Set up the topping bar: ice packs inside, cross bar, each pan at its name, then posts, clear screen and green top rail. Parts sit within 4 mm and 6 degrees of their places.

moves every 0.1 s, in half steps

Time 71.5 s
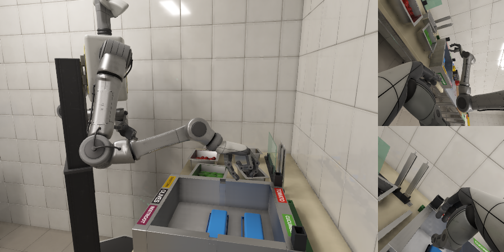C512 R547584448529596499596471498034t515526634i526575635m507577635r489544571e423561445 L414568549483477404414457526104t509510633i525388635m506387635r489387631e315549613

R477484615501478494500t500502500i500498500r500500499
R477486615501478496500t500499500m500499500r500499500
R477486615501476496500t500501500r500499500
R478488614503476493500t500508498i500496499m500496499r500500499e493516531
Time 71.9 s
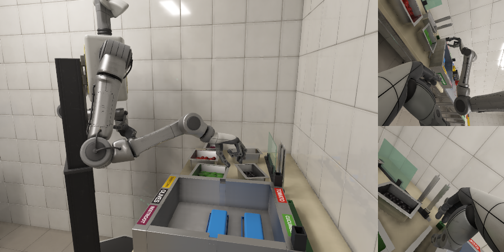C512 R542580475533594504593467515031t515527634i526573635m507574635r489543571e420564450 L414568549483477404414457526104t509510633i525388635m506387635r489387631e315549613

R478490614503476493500t500501500i500500501m500499500r500501500
R479492616503478495500i500501500
R477494615503478495500m500502501r500500501
R478500614503476495500
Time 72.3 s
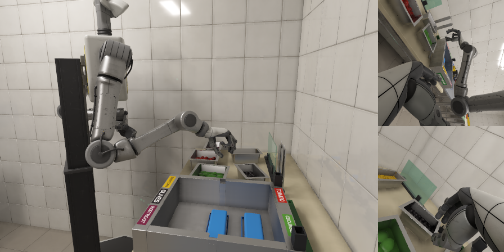C512 R538579499536593511588462529029t515528634i526573635m507573635r489544571e419568458 L414568549483477404414457526104t509510633i525388635m506387635r489387631e315549613

R478506614503476493500m500501500
R480522610503478493500
R479536604503480495500
R484554581504484497500
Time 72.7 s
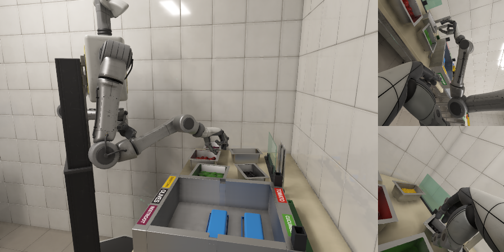C512 R534583519537591517582459540030t515527634i526574635m507574635r489543572e419571466 L414568549483477404414457526104t509510633i525388635m506387635r489387631e315549613

R488568558e490502512
R494562529502496500500e492498499
R496542511e494498499
R498520500e496500501
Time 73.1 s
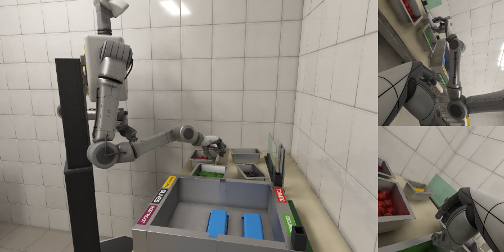C512 R533594527537591520580458543030t515527634i526574635m507574635r489543572e417571469 L414568549483477404414457526104t509510633i525388635m506387635r489387631e315549613

Re498500500
R500500500
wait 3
R500500498
hold
R500500498
hold
hold
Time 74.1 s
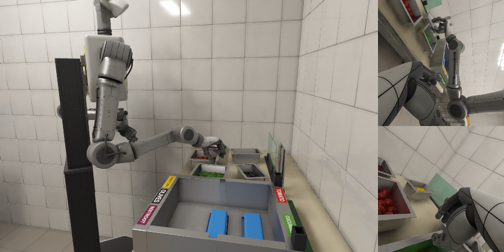C512 R533596527537591520580458543030t515527634i526574635m507574635r489543572e417571469 L414568549483477404414457526104t509510633i525388635m506387635r489387631e315549613

R498518500
R498534502
R496542503e495498497
R499538504e502498490
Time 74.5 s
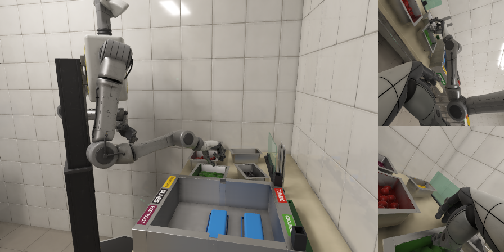C512 R532601527537591520580458543030t515527634i526574635m507574635r489543572e416571469 L414568549483477404414457526104t509510633i525388635m506387635r489387631e315549613

R502524514e508500499
R508508525e515504508
R509498533e522506509
R510498537t500502500e520508515
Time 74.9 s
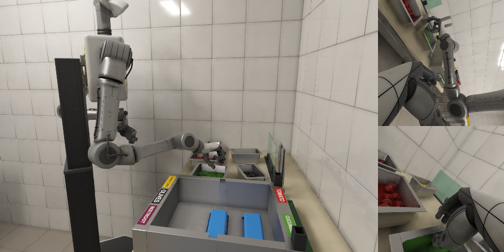C512 R533604531537591520580458543032t514526634i526574635m507574635r489543572e419571469 L414568549483477404414457526104t509510633i525388635m506387635r489387631e315549613

R509500533t500503500e516506516
R508498527e514504512
R504496514t501503500e508502503
R500492502t501504499e503500495
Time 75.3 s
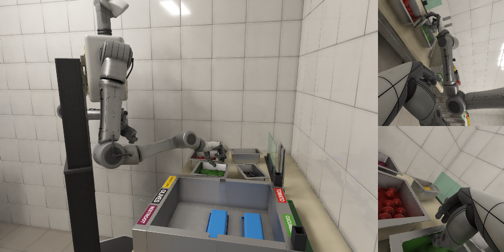C512 R535604536537591520580458543032t514526635i526574635m507574635r489543572e422572471 L414568549483477404414457526104t509510633i525388635m506387635r489387631e315549613

R497476496
R497464496t501503499
R498472498t500501500
Rt500499500
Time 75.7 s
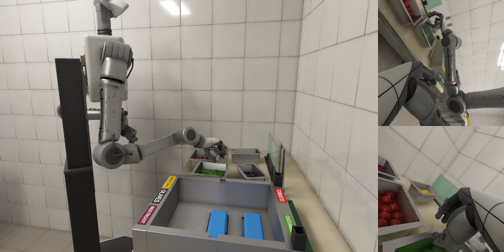C512 R535599536537591520580458543028t515530634i526574635m507574635r489543572e423572470 L414568549483477404414457526104t509510633i525388635m506387635r489387631e315549613

hold
Rt500498500
R500496498
R501478494
R502458484498502498500i500499500m500498500
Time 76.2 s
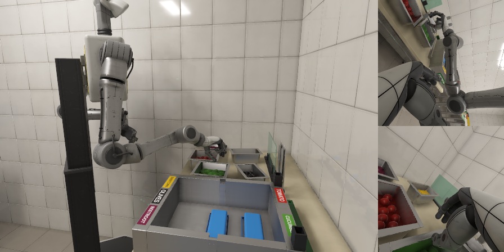C512 R535596535537591520580458543030t515528634i526574635m507574635r489543572e423572469 L414568549483477404414457526104t509510633i525388635m506387635r489387631e315549613

R506450459493508497500t501503500i500496500m500495500
R508456432491516495500
R511474411487522496500i500496500m500495500
R512492401485524496500t500502501i500496500m500496500
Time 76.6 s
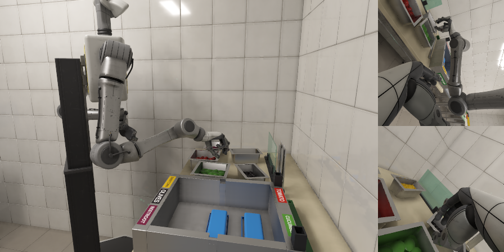C512 R537589520541591509584459536022t515530634i526569635m507568635r489543572e422570465 L414568549483477404414457526104t509510633i525388635m506387635r489387631e315549613

R515506397483526496500t500502501i500496500
R515512395481526497500t500503500
R515514397481526497500i500499500m500499500
R515518397481526497500t501509498i499497499m500496499r500500498
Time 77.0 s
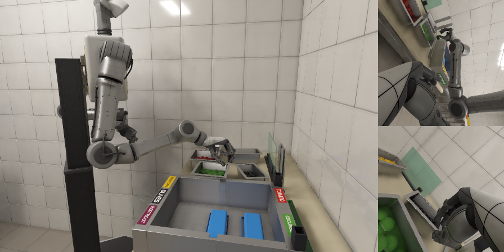C512 R540591498543590491588461525016t516534634i526566635m507566635r489543572e417570465 L414568549483477404414457526104t509510633i525388635m506387635r489387631e315549613

R515524399482528499500t500502500i500500501m501500500r500500499
R516532403482526499500t500504499i500498500m500498499e498502510
R514548417484522500500t500498501i500501500m500502500r500500501e503498492
R511560436488516500500e503498493
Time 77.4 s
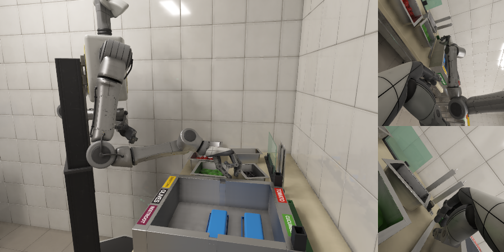C512 R543599478540588474592463515012t516537634i525565635m507565635r489543571e417570466 L414568549483477404414457526104t509510633i525388635m506387635r489387631e315549613

R506556461m500502501e499502508
R502542484e496504517
R498522498e498504512
hold
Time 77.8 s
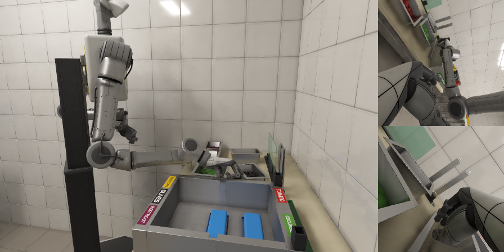C512 R544607475540587472592463513014t516536634i525565635m507566635r489543571e416570467 L414568549483477404414457526104t509510633i525388635m506387635r489387631e315549613

hold
hold
R500518500e503498495
R500534500e505498491
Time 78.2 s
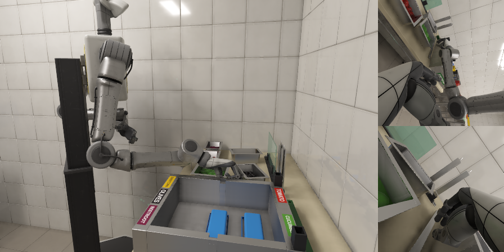C512 R544609475540587471592463513014t516536634i525565635m507566635r489543571e416570467 L414568549483477404414457526104t509510633i525388635m506387635r489387631e315549613

R500542500e506500499
R500538502e506500499
R502522514e510500497
R504510526e512502502
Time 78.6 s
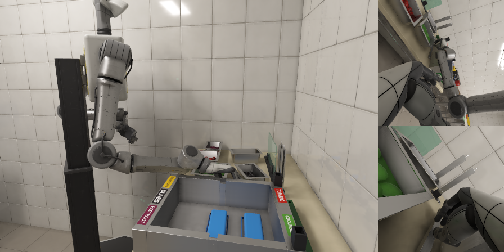C512 R544614476540587471592462514010t517539633i525565635m507566635r489543571e418570466 L414568549483477404414457526104t509510633i525388635m506387635r489387631e315549613

R509508533t499496501e513508516
R509508533t499494502e511508521
R506504529e510506515
R504498524e510502502
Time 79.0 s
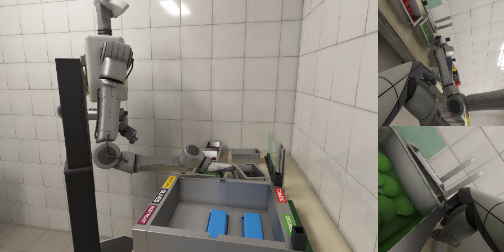C512 R546616482540587471592463513015t516534635i525565635m507566635r489543571e420571469 L414568549483477404414457526104t509510633i525388635m506387635r489387631e315549613

R502494512t500500499e508500497
R500490502t500501499e503498493
R498476498500500500500e502494486
R497466496
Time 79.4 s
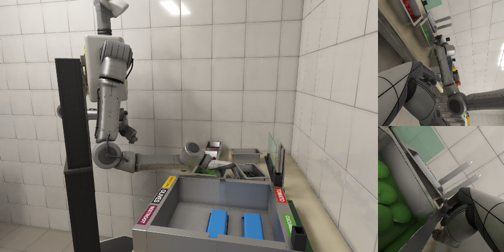C512 R546612483540587471592463513015t516535634i525565635m507566635r489543571e421571468 L414568549483477404414457526104t509510633i525388635m506387635r489387631e315549613

R497472496
hold
hold
hold
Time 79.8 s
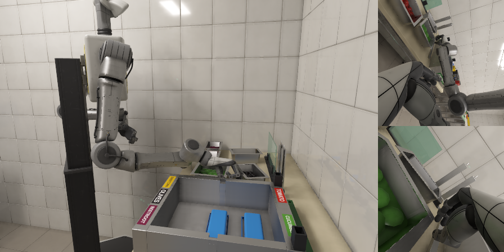C512 R546610483540587471592463513015t516535634i525565635m507566635r489543571e421570466 L414568549483477404414457526104t509510633i525388635m506387635r489387631e315549613

R503496481496510501500t499496500i500505500m500504500
R506494461494518501500t499493500i500508500m500508500
R503496449492522501500
R495502450492522501500
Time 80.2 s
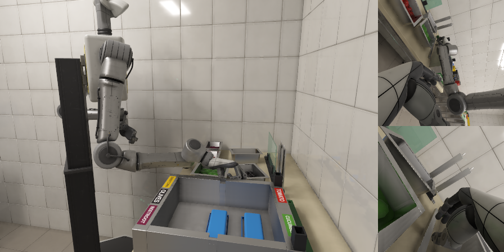C512 R546610474535586463593464504028t515529634i525573635m507573635r489543571e422571468 L414568549483477404414457526104t509510633i525388635m506387635r489387631e315549613

R492510461494518501500e499504510
R494516473496512501500e503500495
R498522486496508501500e508498487
R499522496e508496487
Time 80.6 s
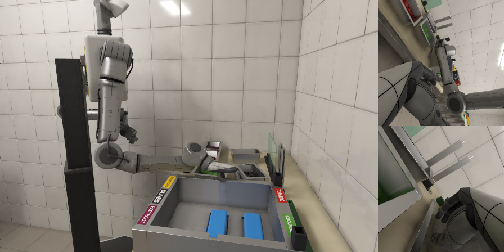C512 R545613469531585458593464497029t515528634i525573635m507574635r489543571e422571468 L414568549483477404414457526104t509510633i525388635m506387635r489387631e315549613

R500520502500500500500
R499514504
R499506508
R502500514
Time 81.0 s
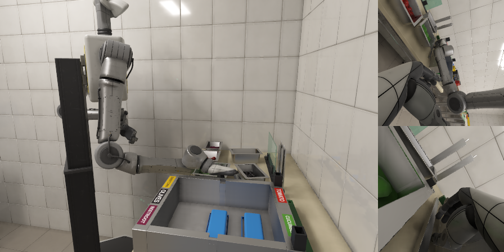C512 R545616470531585458593464497029t515528634i525573635m507574635r489543571e423571468 L414568549483477404414457526104t509510633i525388635m506387635r489387631e315549613

R503498522
R504500528
R505500532e512504510
R506498529e514502502
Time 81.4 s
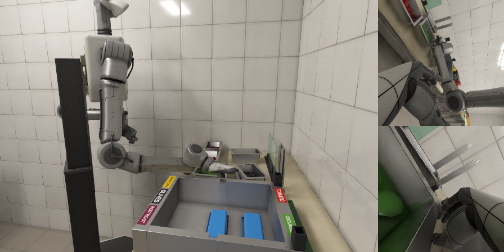C512 R546616476531585458593464497030t515528634i525573635m507574635r489543571e424572470 L414568549483477404414457526104t509510633i525388635m506387635r489387631e315549613

R505498521e512502502
R502498516t500499500e507502505
R499496508
R498490502
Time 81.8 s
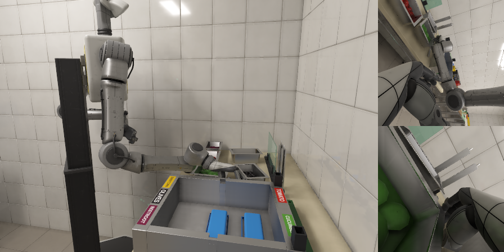C512 R547616479531585458593464497030t515527634i525573635m507574635r489543571e426572471 L414568549483477404414457526104t509510633i525388635m506387635r489387631e315549613

R497476496
R497462494
R497470496
R500486498
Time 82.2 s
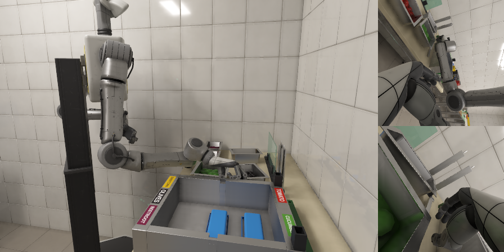C512 R547610478531585459593464497030t515527634i525573635m507574635r489543571e426572470 L414568549483477404414457526104t509510633i525388635m506387635r489387631e315549613

hold
hold
R498474502
R499452504500498500500t500499500i500502500m500501500
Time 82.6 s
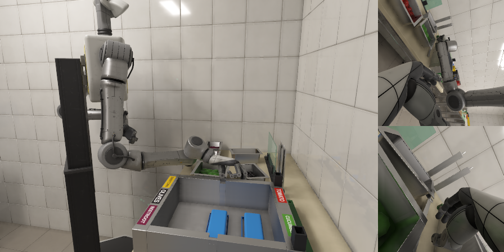C512 R547607478531585459593464497030t515527634i525573635m507574635r489543571e426572469 L414568549483477404414457526104t509510633i525388635m506387635r489387631e315549613

R499454504505486503500
R498474502507472507500
R498486498510464511500
R497490496510464511500e512458401
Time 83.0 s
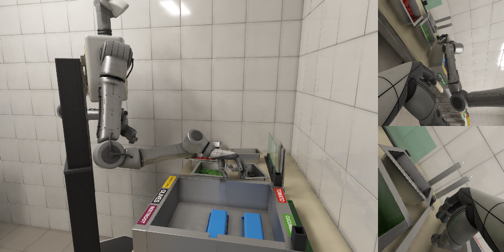C512 R547602479534589469594469514033t515526634i525575635m507575636r489543571e426568459 L414568549483477404414457526104t509510633i525388635m506387635r489387631e315549613

R498492498510464513500e519450398
R498494500508462513500
R500492500508462513500
R500492500508464513500
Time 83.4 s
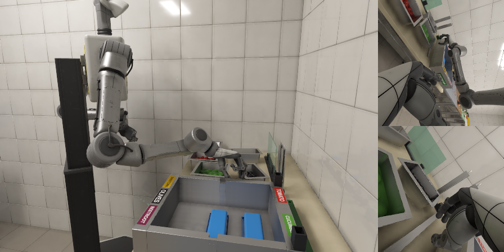C512 R547601479533593481591475534033t515526634i525575635m507575636r489543571e431557439 L414568549483477404414457526104t509510633i525388635m506387635r489387631e315549613

R500492498506464513500
R500494500504464514500
R502492500504462516500
R502492500504462516500
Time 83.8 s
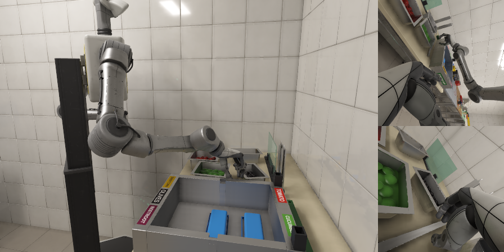C512 R547600480526596492579483559033t515526634i525575635m507575636r489543571e442541422 L414568549483477404414457526104t509510633i525388635m506387635r489387631e315549613

R502492500502464516500
R500492502500464514500
R501492504500464514500
R503494504500464516500
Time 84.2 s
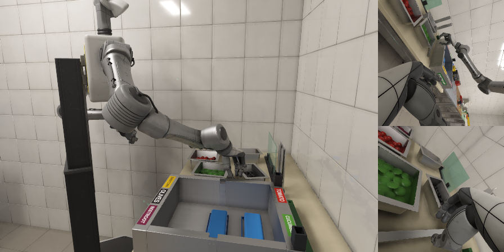C512 R546599481517598498563490577033t515526634i525575635m507575636r489543571e458520412 L414568548483477404414457526104t509510633i525388635m506387635r489387631e315549613

R503496504498464516500
R502498502496464515500
R504500497496464513500e607388529
R505500493494466513500e594408537
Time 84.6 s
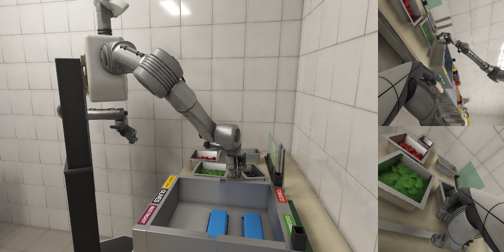C512 R547600481508600499541498591033t515526634i525575635m507575636r489543571e479497414 L414568549483477404414457526104t509510633i525388635m506387635r489387631e315549613

R503498495492466513500
R501500504492464513500
R499508508494466513500
R499518506494468511500
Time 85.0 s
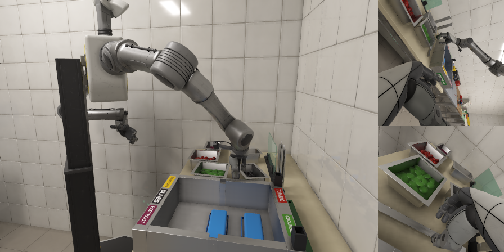C512 R547602481501600495519505598033t515526634i525575635m507575636r489543571e490492420 L414568549483477404414457526104t509510633i525388635m506387635r489387631e315549613

R499530504495480507500
R499540504
R498530502
R498512500
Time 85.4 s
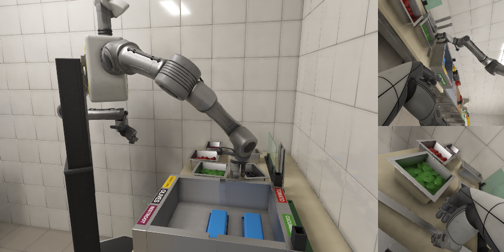C512 R547609481499600493512507599033t515526634i525575635m507575636r489543571e492500423 L414568549483477404414457526104t509510633i525388635m506387635r489387631e315549613

hold
hold
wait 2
R498496502
hold
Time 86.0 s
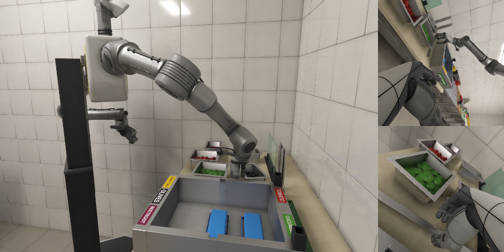C512 R547609481499600493513507599033t515526634i525575635m507575636r489543571e492500423 L414568549483477404414457526104t509510633i525388635m506387635r489387631e315549613

R496496503
hold
hold
hold
R495508505500498500500
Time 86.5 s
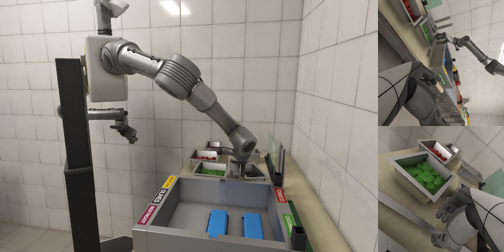C512 R547608481499600493513507599033t515526634i525575635m507575636r489543571e492500423 L414568549483477404414457526104t509510633i525388635m506387635r489387631e315549613

R491520507
R489530508
R493534505t500502500m500498500
R494532503t501505500i500496500m500494500e504522512
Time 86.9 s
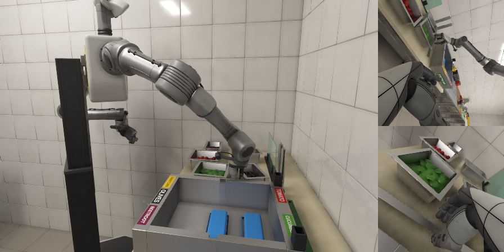C512 R545614482499600493512507599032t515527634i525575635m507575636r489543571e492504425 L414568549483477404414457526104t509510633i525388635m506387635r489387631e315549613

R496524503
R498514502t501504500m500494499
Rt501503500i500496500m500494499
R498500500t500503500m500495500
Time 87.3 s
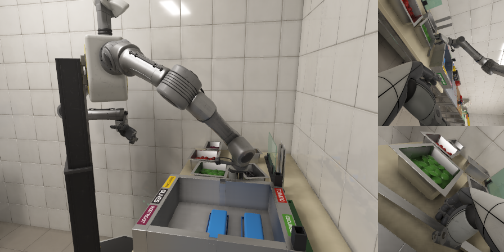C512 R545618482499600493512507599022t515532634i525571635m507568635r489543571e492507426 L414568549483477404414457526104t509510633i525388635m506387635r489387631e315549613

Rt500501500i500496500m500496500
Rt500498500i500496500m500501500
Ri500496500
Ri500496500
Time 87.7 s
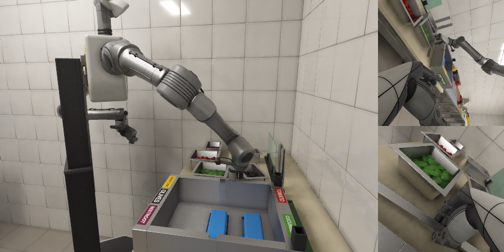C512 R545618482499600493512507599019t515531634i525566635m507566635r489543571e492507426 L414568549483477404414457526104t509510633i525388635m506387635r489387631e315549613

R498498502i500496500
Ri500498500
Rt501509498i500498499m500496499r500500499
R498494500t502518495i499494497m499492497r500500497
R496474501t502524492i498491496m499490495
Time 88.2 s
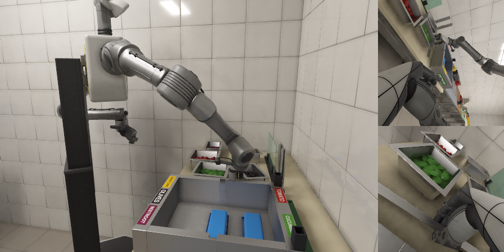C512 R545618482499600493512507599015t516533634i526564635m507565635r489543570e492507426 L414568549483477404414457526104t509510633i525388635m506387635r489387631e315549613

R496448501t502521493i498489496m499491496r500500497
R493416497t501520494i498488496r500500497
R489396492t501520494r500500497
R481386483t501520493m500491496r500500497e481404466
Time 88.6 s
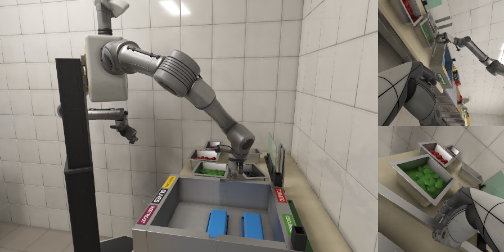C512 R544603482499600493512507599014t516534634i525564635m506564634r489544566e490495421 L414568549483477404414457526104t509510633i525388635m506387635r489387631e315549613

R472390474500502500500t501520493r500501497e475400469
R466402465498512500500t501520493r500501497
R464422459496524503500t501520493r500501497
R466448461494534503500t501520493r500501498
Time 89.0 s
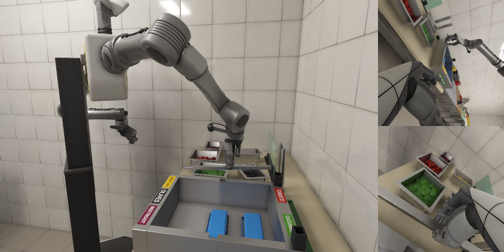C512 R538584475499600491520509598014t516534634i525564635m507564634r489545562e484474415 L414568549483476404414457526104t509510633i525388635m506387635r489387631e315548613

R471464466494538503500t501520493r500501498
R475476469494538503500t501519493r500501499
R477482469494540503500t501519493r500501499
R477486469496540503500t500519493
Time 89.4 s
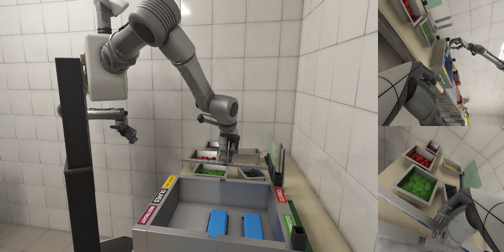C512 R534578467494599488545513588014t516534633i525564635m507564634r489546560e478463413 L414568549483477404414457526104t509510633i525388635m506387635r489387631e315548613

R477486469496540503500t500519494
R477488467497540505500t500519494
R479490467497540505500t500519494
R481492464497540505500t500520494
